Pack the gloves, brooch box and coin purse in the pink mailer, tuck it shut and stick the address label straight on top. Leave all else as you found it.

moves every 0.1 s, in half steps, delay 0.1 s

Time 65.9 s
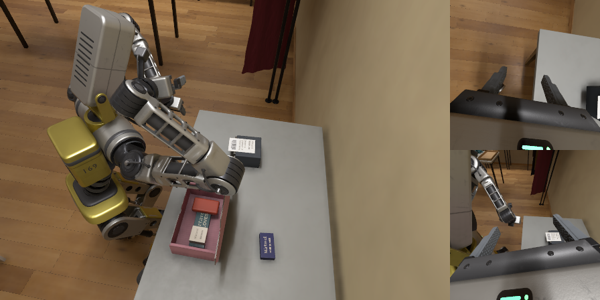C550 R461619409512546588597477499110e505643348 L452709478513588546596500473073e409630507

B475500499
L497498497 B460500500
B449500501
B443500501
B444500500
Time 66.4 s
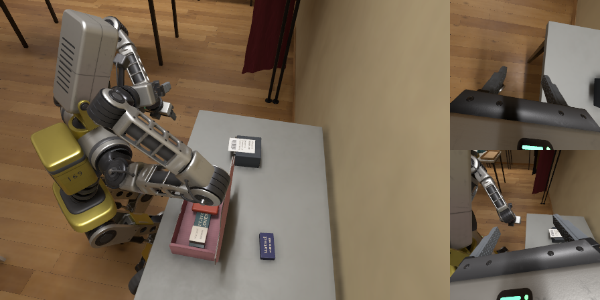C550 R449619399512546588597477499110e494643338 L440709468513588546596500473073e397630497

B449500500
B459500500
B472500500
hold
B499500495
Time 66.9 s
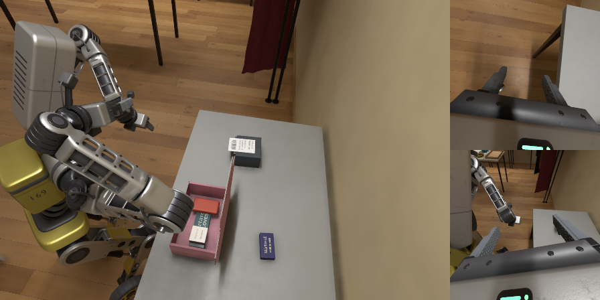C550 R429619383512546588597477499110e474643322 L421709452514587547596500473073e378630481

B502500486
B501500475
B500500464
R501500498 B499500454
L501500498 B499500446
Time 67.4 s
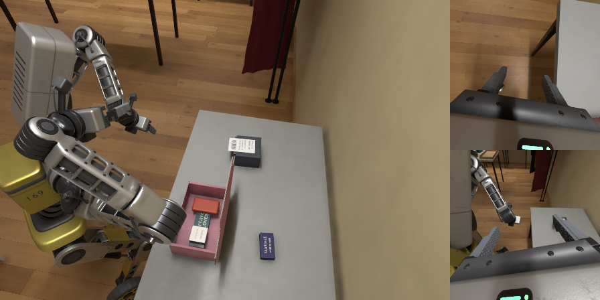C550 R430619379518546587597477492110e470643315 L426709448517588545594500466073e385630480

R499500497 L501500498500502500500 B500500438
B500500432
B500500427
B500500423
B500500421
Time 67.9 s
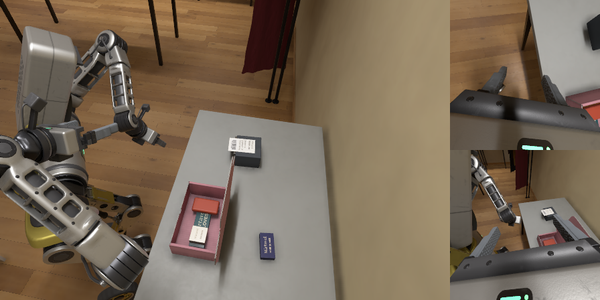C550 R427619363538546580592477469110e451643292 L440709432527588540583500444073e408630473

R500500500 B500500421
B500500422
B500500424
B500500429
B500500435
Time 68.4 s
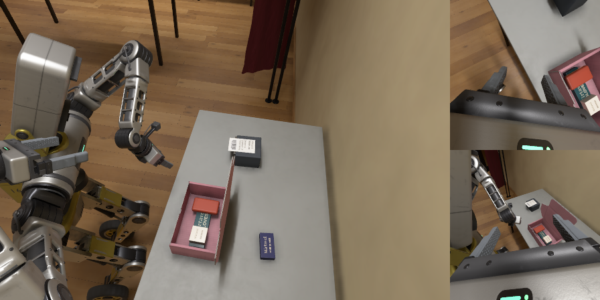C550 R418619346560546566579477444110e420643271 L451709408537588530563500422073e432630456

B500500442
B500500450
B500500459
B500500469
B500500480
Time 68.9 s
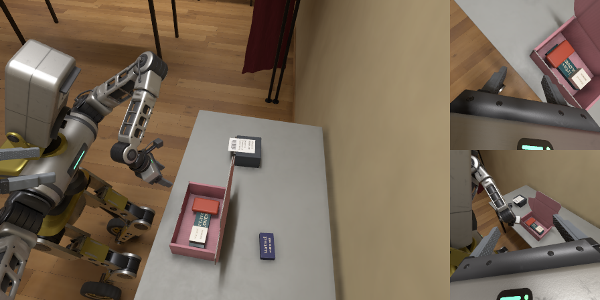C550 R410619336572546552566477428110e396643262 L454709389543588522545500411073e446630441

R502500501 B500500491
L499500502
L499500502500498500500
hold
hold
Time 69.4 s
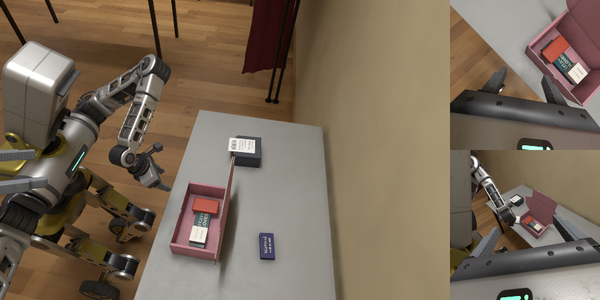C550 R408619334574546549563477426110e392643260 L454709386544588520543500410073e448630438

R521510495501496503500 L514494503500510500500
R544520490501490503500 L530486505500520500500
R566530488502486505500 L546482508500528500500
R580538491502482507485 L552478508500534500496
R587544493502480507500 L556474510500536500500
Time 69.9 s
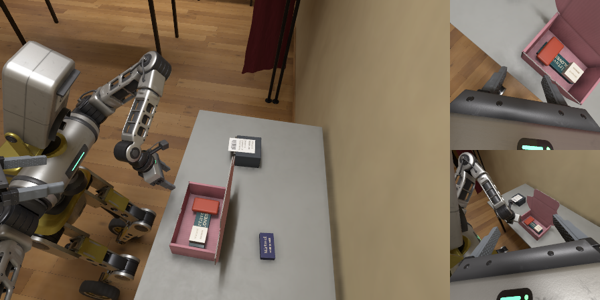C550 R416623332570547554568479430110e393651258 L460707387546588515531500405073e448630444

R591548497502480505472 L554474509500538500494
R591550497502482505500 L552476510500540500500
R590550498502482505485 L550476509500540500495
R591548501502482507500 L548476509501540498500
R591548501502482507486 L548476509501540498495e485514548
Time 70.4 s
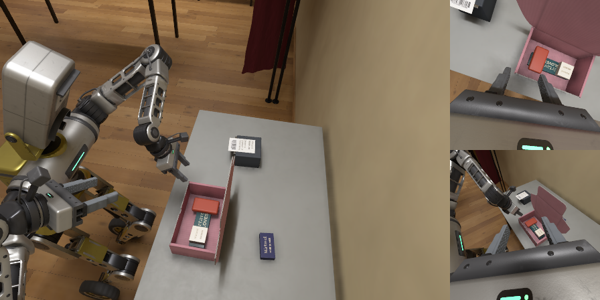C550 R441635331555550567581485444065e398669257 L474700390548588498495500400058e446634461

R590548498502482505500 L545478510500538500500e484512543
R591548495502482505486 L543478511500538500495
R592546493502482505500 L541478510500540500500
R592546493502482505493 L538480512500540500496
R591544488502484505500 L538480512500540500500
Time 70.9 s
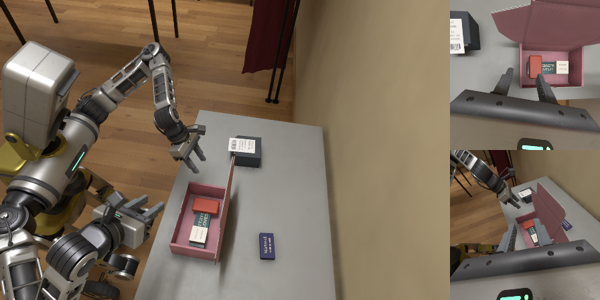C550 R466648330540551577591491459037e409679263 L486694393544588481460500408048e442639472

R591542484502484505500 L536480511501540498495
R591542484502484505500 L535482510501540498500
R591540484502484505500 L534482512500540500496
R587540489501484504500 L534482512502540501500
R575538497501486503500 L533482514502540501495
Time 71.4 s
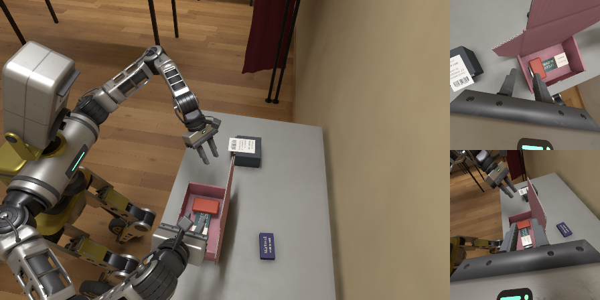C550 R490660327523550583597498474030e423679275 L496689396534588466429500429035e442645477

R552532508501490503500 L531486513500540500500
R531522515499494502500 L531486513500540500500
R512512513 L531486513501540498500
L530486511501540498500
L529490513500538500500
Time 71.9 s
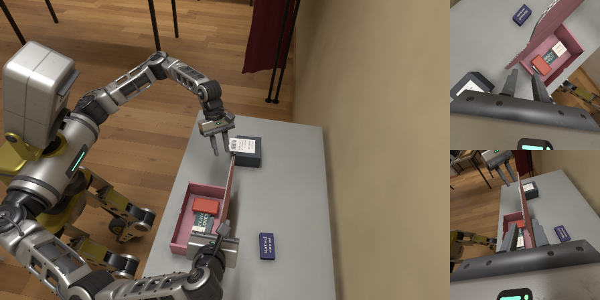C550 R503668329514550585599500483030e431675286 L505684400519588456409500460030e446649475

L531492513500538500500
L532498512501540498500
L529504508501540498500
L522512504502536501500
L514520497502534501500
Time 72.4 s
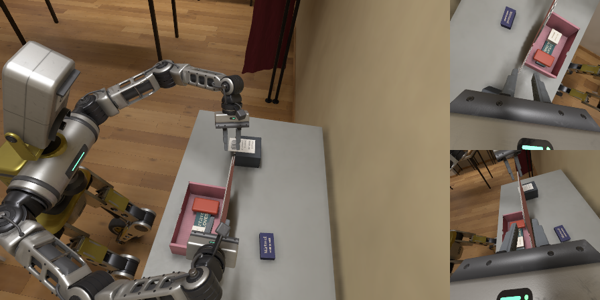C550 R503668329515550585598500483030e431675285 L513683403502588452400500495030e452652465

L506520494500526500500
L502516494500518500500
L499508497501510498500
hold
L500500500
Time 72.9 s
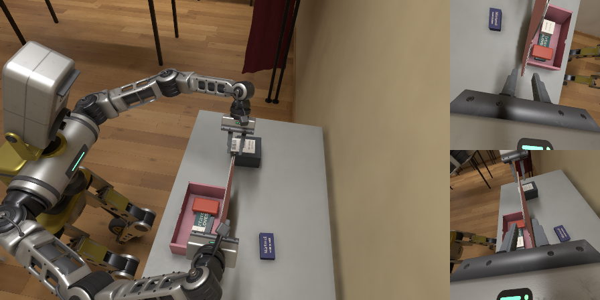C550 R503668329515550585598500483030e431675285 L515687401492588454401500517030e456655457

R502500501
hold
hold
R502506511
R502514524
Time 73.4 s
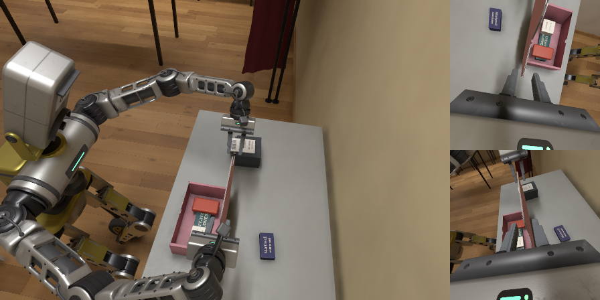C550 R503668329515550585598500483030e431675286 L515687401492588454401500517030e456655457

R504520531
R504520531
R505518527
R503514522501500498500
R502508511
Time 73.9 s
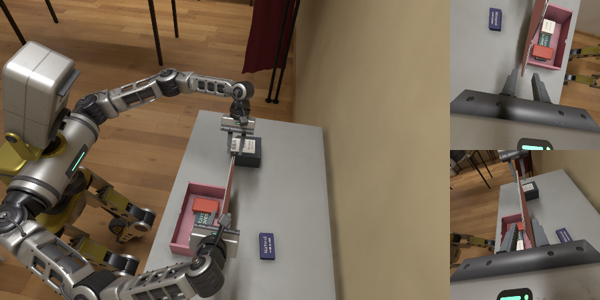C550 R504672336515550585599500483030e432678287 L515687401492588454401500517030e456654457

R501502503
hold
R500500500500500500477
hold
hold
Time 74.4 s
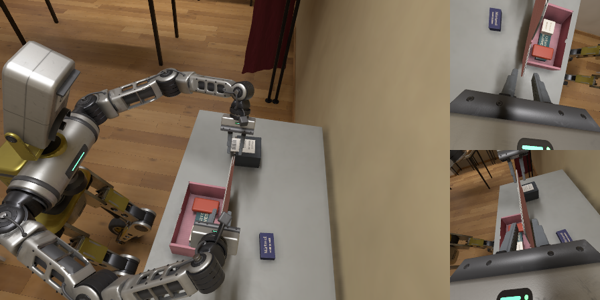C550 R504673337515550585599499483006e432680287 L515687401492588454401500517030e456655457

hold
hold
R493500502498500489500
R487500502495500477500
R482502502494500468500
R482504502494500464500
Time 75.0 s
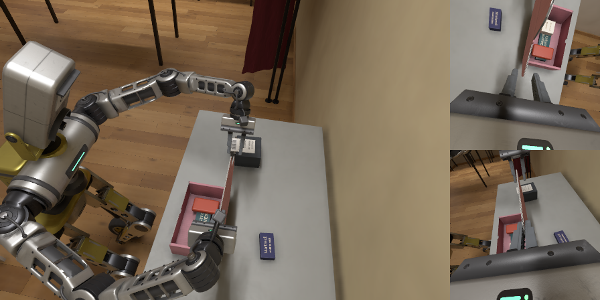C550 R503673338519550584598491483004e430682285 L515687402492588454401500517030e456655457

R482504502494500464500
R482506502494500464500
R482508502493500461500
R482510502493500461500
R484512503493500461500
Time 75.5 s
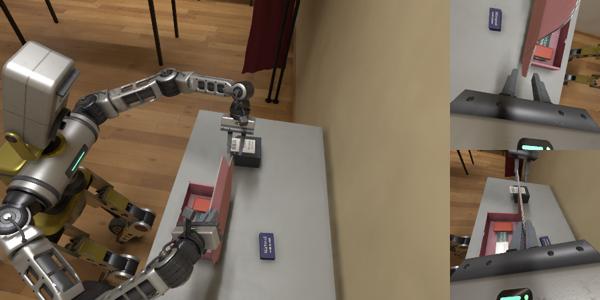C550 R498674339536545582589458484006e422691277 L515687402492588454401500517030e456655457

R487514502493500461500
R487516502493500461500
R487516502493500461500
R487518502493500461500
R489518502493502461500
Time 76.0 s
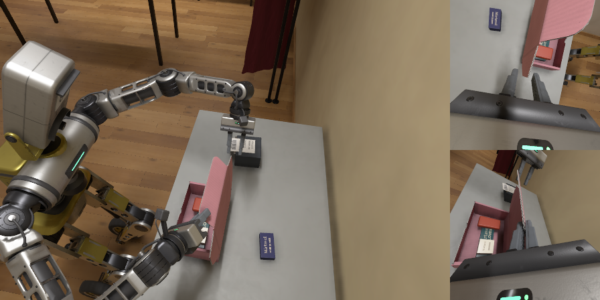C550 R493676340550535579568428488005e412700272 L515687402492588454401500517030e456655457

R489518500493502461500
R491518501493500461500e465540502
R493520502493500461500
R493520502493500461500
R493520502492500463500
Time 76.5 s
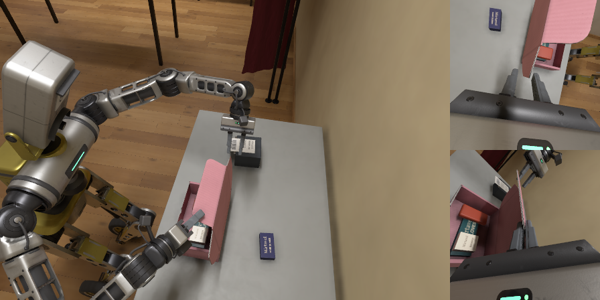C550 R489680340561517577535406494005e400711272 L515687401492588454401500517030e456654457

R494520500492500463500
R496520501495500462500
R496520501495500462500
R497520501493500461500
R498520499492500463500
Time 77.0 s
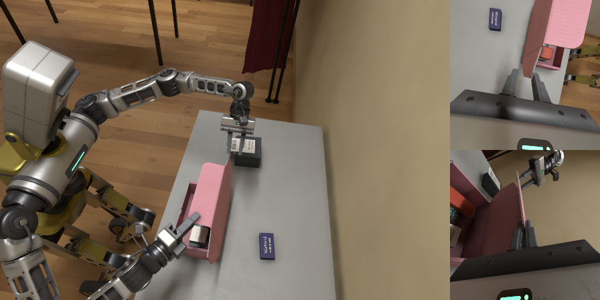C550 R487684341564501577503400499004e394719274 L515687402492588454401500517030e456654457

R500520500492500463500
R500520500494500464500
R500518500495500466500
R503516499495500473500
R503510499497500484500
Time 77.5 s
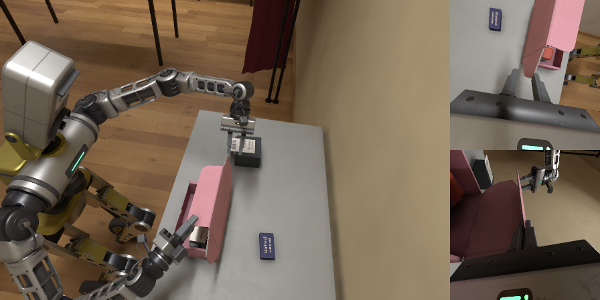C550 R486688341562484577470405505004e389730284 L515687401492588454401500517030e456654457

hold
hold
hold
R504500499502500511505
R507494498505500523509
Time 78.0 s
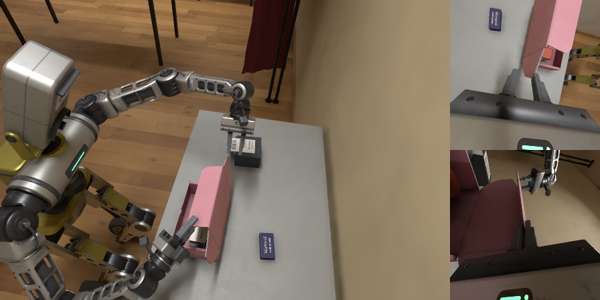C550 R486689341561481577464407506005e389732287 L515687402492588454401500517030e456654457

R507488498506500532500
R505486498506500536505
R504486499505500538500
R507484498505500538508
R507484498507500539500
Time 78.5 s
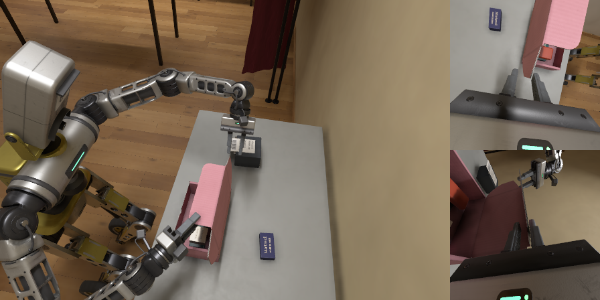C550 R488685340564497577494400501027e392722277 L515687401492588454401500517030e456654457

R509486499507500539510
R511486498507500539500
R513486498507500539510
R514486497507500539500
R511484493508500537508
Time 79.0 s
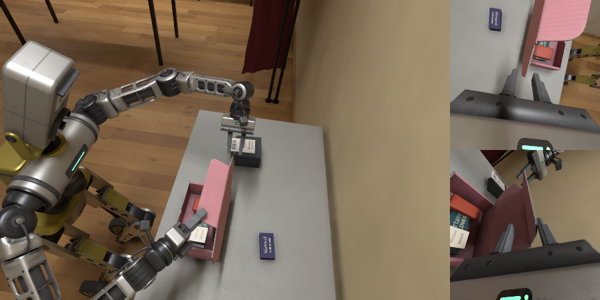C550 R491681340562515577530405495047e400711271 L515687401492588454401500517030e456654457

R498480482507500534500
R487478466504500529494
R487484455499504527500
R492494452494506530500
R501504462490508533500
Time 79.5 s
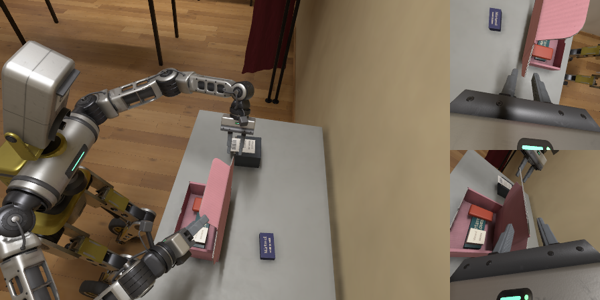C550 R489677332557531576557418491049e404702267 L515687401492588454401500517030e456654457

R512508472490510535494
R517510476488510534500
R517510476487508536500
R514510478489510536500
R514510478490510535494
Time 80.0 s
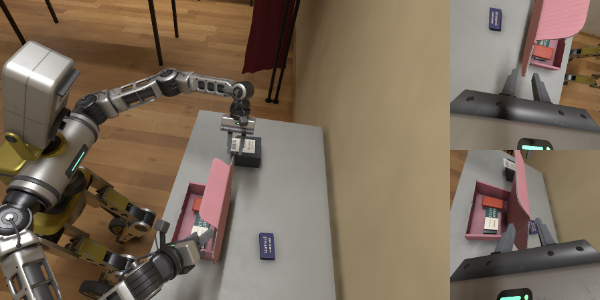C550 R493679324547558566582443493043e412689268 L515687401492588454401500517030e456654457

R514510478488510534500
R515510476487510536500
R513508477489510536500
R513508477490510535493
R513508477490510535500
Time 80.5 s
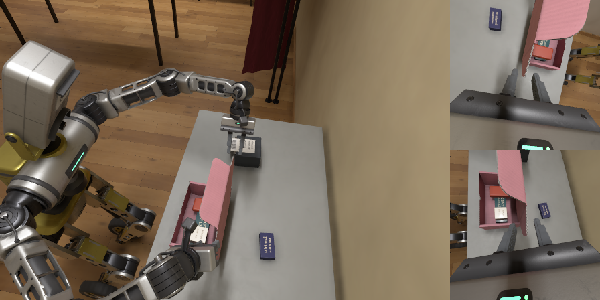C550 R496682318531576557594469490030e419681272 L515687401492588454401500517030e456654457

R513508477487508536500
R512508479488508534500
R512508483490508528500
R510518495493506519500
R505526508496504511500
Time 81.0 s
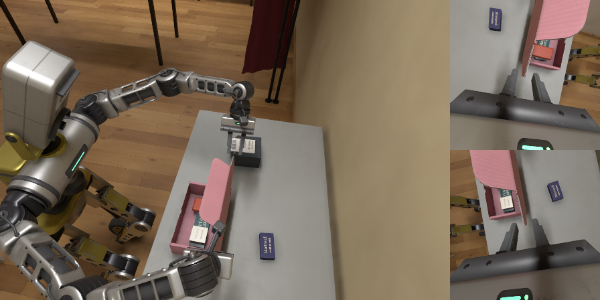C550 R500684313511587547599497484030e429669282 L515687401492588454401500517030e456654457

R503520510
R503508503
hold
hold
R495512507499500496500 L496514494499498496500
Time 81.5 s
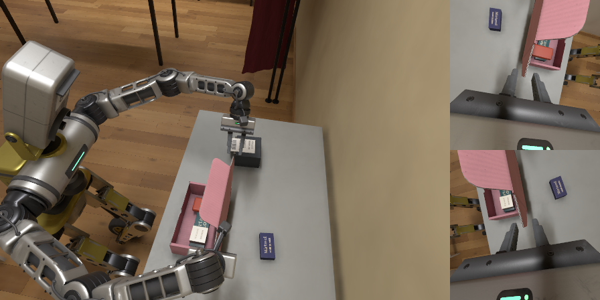C550 R500687314508588546598500483030e431670284 L515687401492588454401500517030e456654457

R491526514499502491500 L490526486498498493500
R494532517498502493500 L491534484498498493500
R500534517499502496500 L494534481e495508513
R502532518 L498532482499500497500
R502526513 L499526485
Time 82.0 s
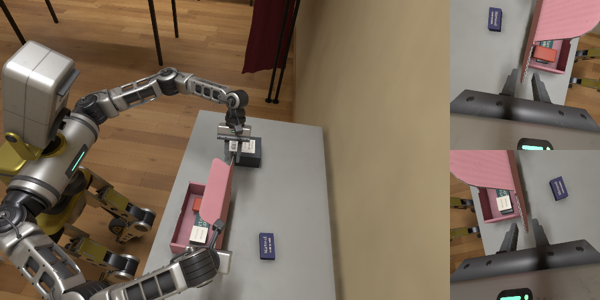C550 R499695318513588545598495481030e428677281 L513695397497588453401505515030e455657462

R502514507 L500516494
hold
hold
R500500500500500500470 L498500499500500500470
hold
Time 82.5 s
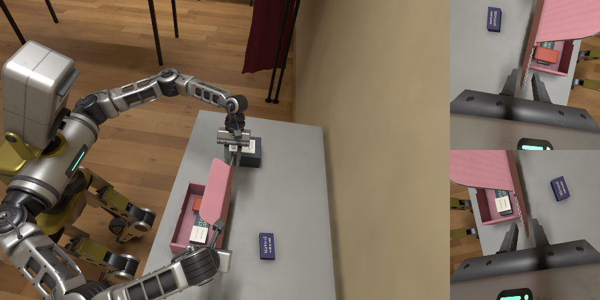C550 R500697319514588545598495481030e428678281 L513697396497588452401505515030e455658462

hold
hold
R500500500500502500500 L500498500500498500500
R497500501500512500500 L496500501500488500500
R493500502500522500500 L494500500502478501500
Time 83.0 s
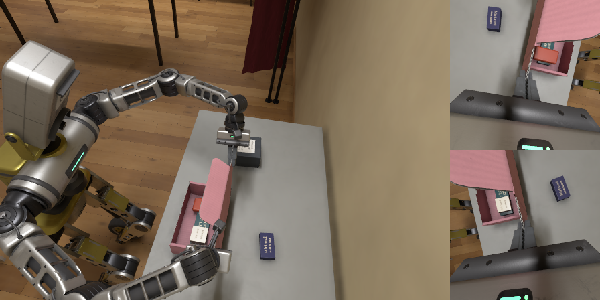C550 R500697319514588545598495480002e428678281 L513697396498588452401505514002e455658462

R489500502498530499500 L489500500502470501500
R488500504497536501500e483518483 L487500500504464501500
R487500506497538501500 L485500499504462501500
R487502506495538502500 L485502499506462502500
R489502507495538502500 L486502497506462502500
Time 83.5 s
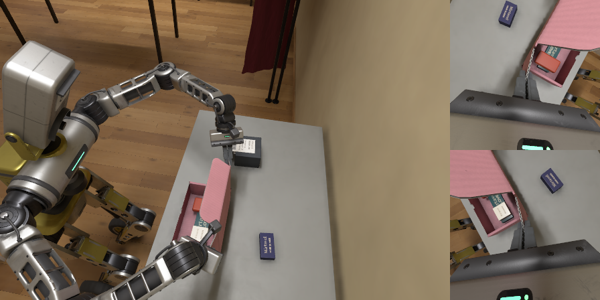C550 R497697320527588540587495451002e423683276 L510697396512587453402504483002e451656470

R489502507494538504500 L486502497508464501500
R488502509494538504500 L487502495508464501500
R488502509492538504500 L487502495506462500500e492470497
R488502510493538502500 L487502495506462500500
R488502510493538502500 L485502495506462500500
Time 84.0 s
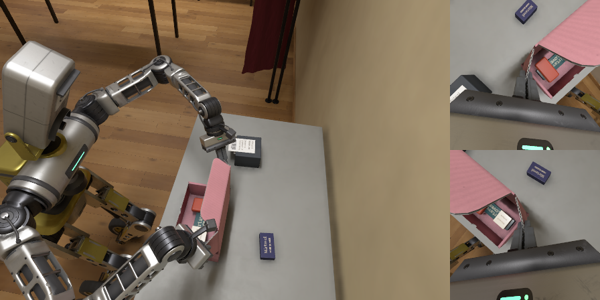C550 R494697323538588528565497424002e420684273 L506698395526588460413503450002e447652473

R490504511494536500500 L486504493506462500500
R488506510494536500500 L484506492505464498500
R487506512494538498500 L483506494505464498500
R487508512496538499500 L481508493503464497500
R487510512497536497500 L481510493501464496500
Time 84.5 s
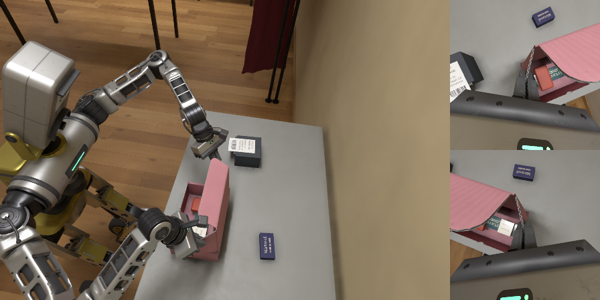C550 R491698326548587514534496406002e420684273 L502698393540587471436504423002e446647473

R484512514498536495500 L482512491499464496500
R484512514498536493500 L482514491499464496500
R486514514500536494500 L482514491498464495500
R486516514503536492500 L482516491496464494500e508484473
R486518514503534491500 L482520491494466494500e509488474
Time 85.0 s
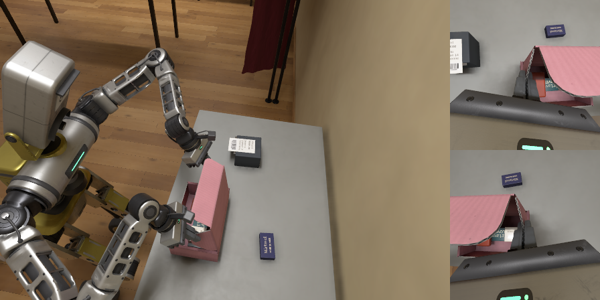C550 R487699330558581498500497400002e421686275 L498699390556581482465503406002e446642469

R484520514506532489500 L481522493492468493500e512496472
R485524512505528487500e505508508 L479526494491472490500e513502475
R480530508501518479500e493496491 L477532500492482482500e512510485
R477536505497508473500e481492476 L475538504494494476500e512520491
R478540501494500475500e477506477 L478542507496500475500e515526495
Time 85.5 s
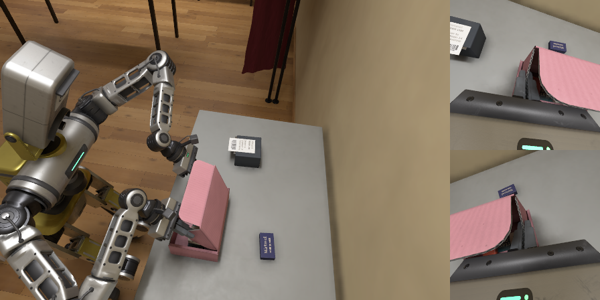C550 R482703334573567485478503403002e422688277 L492703389574566489487498401002e449641463

R484538498493496478500e478518484 L483540507497504478500e516530491
R488534498493496485500e483510488 L489536507500504483500e515528493
R492528497495498490500e491496490 L494530504500502489500e513522494
R497520497496498499500e496492494 L499524504
R501514498498500506500
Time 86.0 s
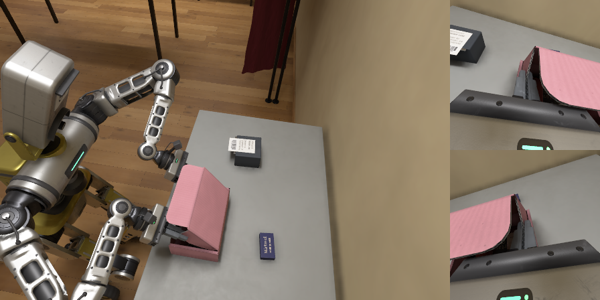C550 R478709334587547484481502402002e417690272 L488709390587547485484499401002e452647460

L504514501
hold
R503512499499500508523
hold
hold
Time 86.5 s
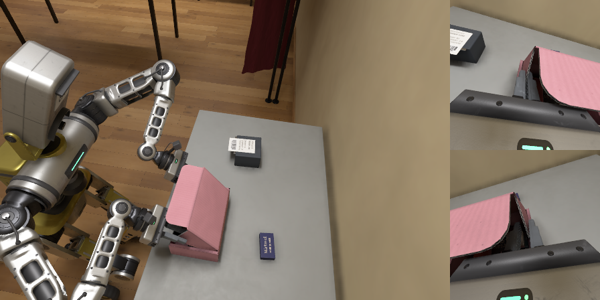C550 R478710334586548484481501402025e417689272 L488709390587547486484499401002e453648459

L504514501502502507500
R503500499
R494496500501500509500
R484490503502498518500
R480486503503492520500
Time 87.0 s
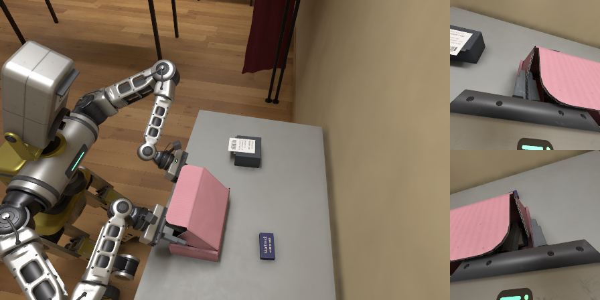C550 R477709334583553485481501402025e417689272 L488709390587547485484499401002e453648460

R478488503503488520500
R481488500502484518500
R485490495501480515500
R485490488500478513500
R482488479500480511500
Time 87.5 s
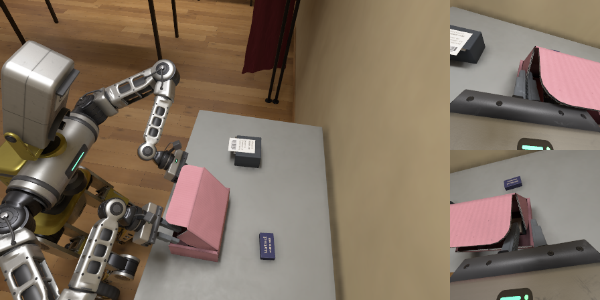C550 R471706333574567498497500400025e411683266 L488709390587547485484499401002e453648460

R478486449502486507500
R477484422501492504500
R489476426499486508500
R506466447498474512500
R522456474497468514500
